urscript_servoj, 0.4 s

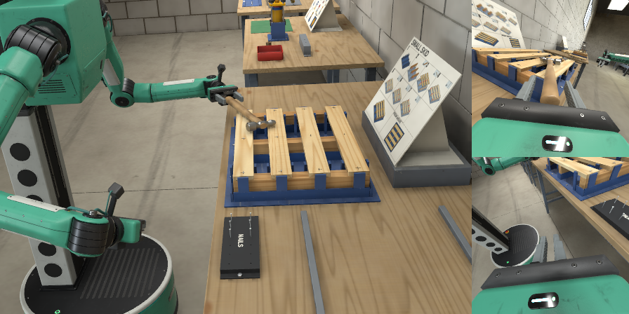R joints -31 50 32 90 -61 92 -97, 347 -528 81, 23 86 -46, 97 -26 0, 14. L joints 1 27 0 93 117 -64 97, 554 242 103, 41 -91 3, -91 -41 5, 60. Torso joints 645. Base. Camera 647 -1528 749, -5 89 -45, 100 2 -6
servoj([-0.5428, 0.8810, 0.5540, 1.5679, -1.0670, 1.6007, -1.6896]) # right
rq_move(223) # right
servoj([0.0173, 0.4745, 0.0020, 1.6313, 2.0448, -1.1166, 1.6857]) # left
rq_move(116) # left
set_torso([0.645])
set_base([0.000, 0.000, 0.0000])

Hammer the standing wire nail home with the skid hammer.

servoj([0.0525, 0.4341, -0.0493, 1.6106, 2.0030, -1.0800, 1.6825]) # left
set_base([0.000, 0.000, -0.0001])
